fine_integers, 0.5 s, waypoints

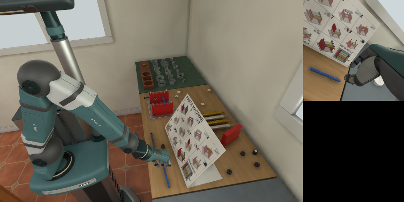R 136 443 160, -2 5 -100, 24 97 5, 13, tips 15 27 124, 15 67 125, 7 44 74. Base. Camera 534 352 865, -77 13 -62, 23 97 -8
13578,44320,16046,-3732,-30968,-779,1338,1539,2682,12414,1514,6687,12523,659,4354,7410,0,0,0

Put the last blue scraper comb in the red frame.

13651,44347,16117,-3761,-30983,-782,1282,1536,2692,12415,1554,6711,12517,655,4364,7432,2933,173,1235
